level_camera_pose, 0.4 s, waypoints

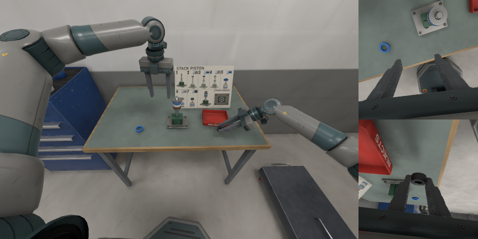R 237 548 471, -70 71 12, -17 -1 -98, 32. L -92 354 518, 0 100 -1, 99 0 -15, 72. Base. Head 8 45. Camera 1417, 0 71 70, 100 0 0
R559637368430571512483499402032 L477588380500600499599500485072 B500500500 E500500

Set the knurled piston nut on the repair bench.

R557651371430570513482500402020 L495595397500600500599500485072
